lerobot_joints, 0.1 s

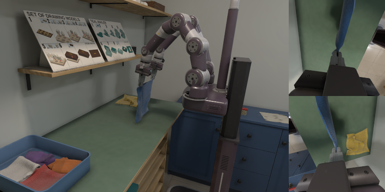R joints -3 21 -6 124 0 29 -87, 441 -169 1141, 20 1 -98, 98 1 20, 3. L joints -17 8 24 104 -2 34 -71, 435 75 1140, 18 -4 -98, -98 0 -18, 4. Torso joints 830. Base. Camera -82 1281 1463, 36 -89 -29, -92 -39 5
{"right_j1.pos": -3.1, "right_j2.pos": 21.2, "right_j3.pos": -5.6, "right_j4.pos": 124.0, "right_j5.pos": -0.1, "right_j6.pos": 28.9, "right_j7.pos": -87.2, "right_grip.pos": 3, "left_j1.pos": -17.5, "left_j2.pos": 7.6, "left_j3.pos": 23.9, "left_j4.pos": 103.6, "left_j5.pos": -1.8, "left_j6.pos": 34.2, "left_j7.pos": -71.1, "left_grip.pos": 4, "t1.pos": 830.2, "forward.pos": 0.0, "left.pos": 0.0, "turn_left.pos": 0.0}

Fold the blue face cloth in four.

{"right_j1.pos": -2.9, "right_j2.pos": 20.6, "right_j3.pos": -3.9, "right_j4.pos": 127.0, "right_j5.pos": 0.4, "right_j6.pos": 26.0, "right_j7.pos": -87.8, "right_grip.pos": 0, "left_j1.pos": -17.9, "left_j2.pos": 6.5, "left_j3.pos": 25.8, "left_j4.pos": 106.6, "left_j5.pos": -0.8, "left_j6.pos": 31.6, "left_j7.pos": -71.4, "left_grip.pos": 2, "t1.pos": 830.2, "forward.pos": 0.0, "left.pos": 0.1, "turn_left.pos": 0.0}
